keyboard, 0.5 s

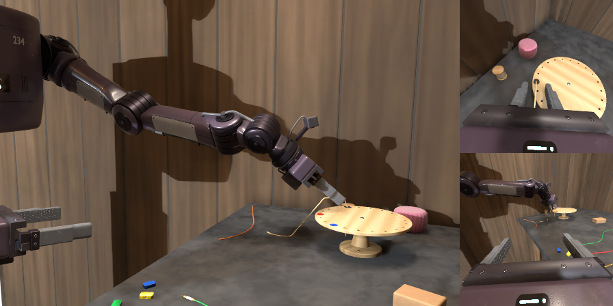R -249 191 604, 74 8 67, 68 -1 -74, 110. L 225 210 851, 76 65 4, 5 0 -100, 36. Camera 1101, 0 14 99, 100 0 0

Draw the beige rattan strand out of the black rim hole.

L> x36
